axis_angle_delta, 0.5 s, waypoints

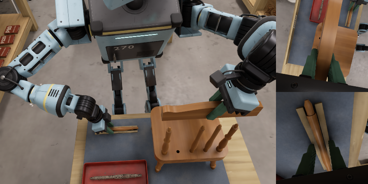R 386 -158 29, 3 38 -93, -100 9 0, 27. L 602 135 444, -3 -34 -94, -100 9 0, 20. Base. Camera 872 -94 921, -60 8 -79, 15 99 -1

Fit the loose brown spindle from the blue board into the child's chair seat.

right position: 0.0 -0.1 -0.2; rotation: 0.18 -0.98 -0.02 0.1; gripper: 0.0
left position: 0.0 0.0 0.0; rotation: -0.59 0.43 -0.68 0.1; gripper: 0.0
base: 0.0 0.0 0.0
